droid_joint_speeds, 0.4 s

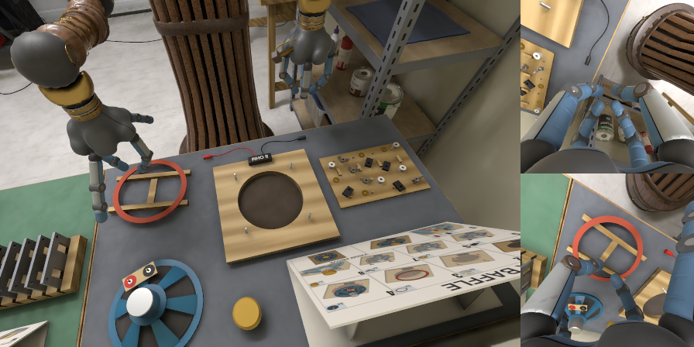R joints 1 11 -13 93 3 -104 -67, 609 -142 124, 0 0 -100, 18 98 0, 24, tips 0 -22 179, 146 0 158, 0 22 178, -146 0 158. L joints 1 -18 11 124 3 -107 70, 387 324 139, 0 0 -100, -17 -98 0, 25, tips 0 22 179, 22 0 179, 0 -22 179, -22 0 179. Torso joints 622. Base. Camera 998 170 621, -56 1 -83, 7 100 -4

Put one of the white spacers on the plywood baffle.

[0.15, -0.26, 0.10, 0.32, -0.08, -0.06, -0.09, 0.88, 0.000, 0.000, 0.000, 0.000, 0.000, 0.000, 0.000, 0.000, 0.000, 0.000, 0.000, 0.000, -0.09, -0.08, -0.15, 0.07, -0.05, 0.02, 0.04, 0.87, 0.000, 0.000, 0.000, 0.000, 0.000, 0.000, 0.000, 0.000, 0.000, 0.000, 0.000, 0.000, 0.000, 0.069, 0.024, 0.166]
